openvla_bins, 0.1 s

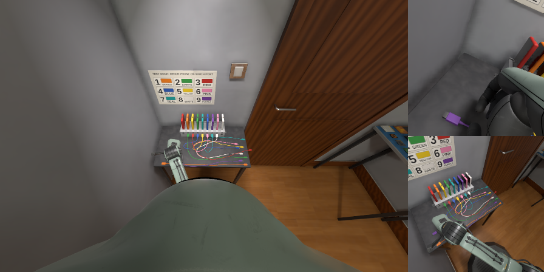R -228 111 934, -24 55 80, 4 -82 58, 10, tips 22 36 129, 23 77 131, 8 52 90, -13 48 80. Base. Camera 1644, 0 -58 -82

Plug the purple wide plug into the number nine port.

125 129 131 124 123 121 18 128 128 128 128 128 128 128 128 128 128 128 128 128 128 128
